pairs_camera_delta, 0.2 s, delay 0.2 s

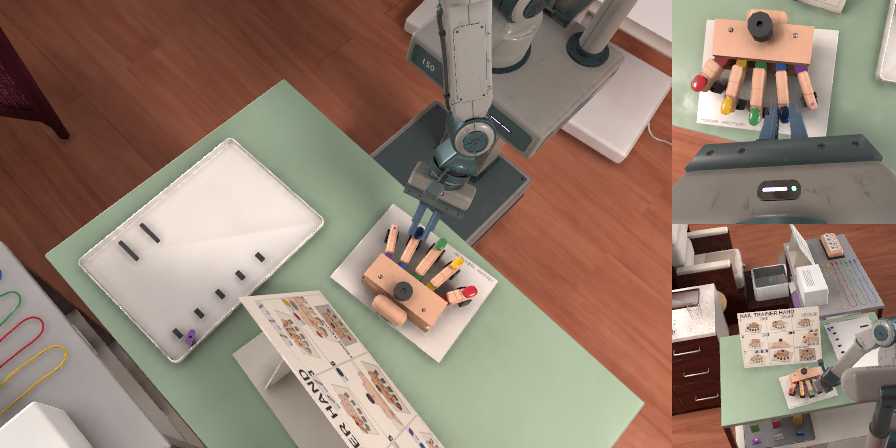R 154 12 1089, -28 73 62, -88 -45 14, 14. Base. Camera 1904, 7 -40 -91

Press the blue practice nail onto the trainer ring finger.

position x=-1 y=+4 z=+12 rotation rx=+0.3 ry=+0.2 rz=+0.0 grip=-6 | base forward=+0 left=+0 turn_left=+0.0
